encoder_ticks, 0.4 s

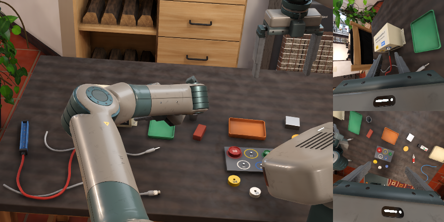R joints 120 24 -106 67 -63 98 -139, 700 -173 313, 0 0 -100, 0 -100 0, 128. L joints 99 13 -115 79 50 -89 48, 834 199 108, 61 54 -57, -11 -66 -74, 45. Torso joints 596. Camera -367 334 1015, 79 -16 -60, -16 -99 5
3416,2320,844,2807,1327,3162,467,128,3180,2200,740,2951,2621,1036,2599,45,596

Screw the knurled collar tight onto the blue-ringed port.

3416,2320,844,2806,1327,3162,466,128,3224,2281,842,3021,2722,1061,2594,45,596
